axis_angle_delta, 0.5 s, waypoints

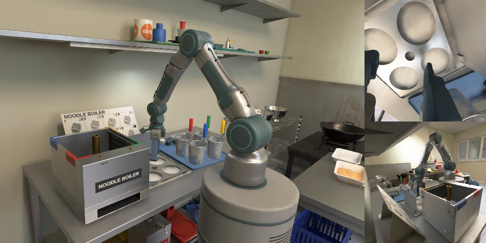R 540 118 89, 11 -7 -99, 84 -53 13, 90. Base. Camera -539 642 602, 82 -51 -27, -51 -86 6

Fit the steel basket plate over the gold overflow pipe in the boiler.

position: -0.1 0.2 -7.1; rotation: 0.95 -0.17 -0.25 0.4
base: 0.0 0.0 0.0
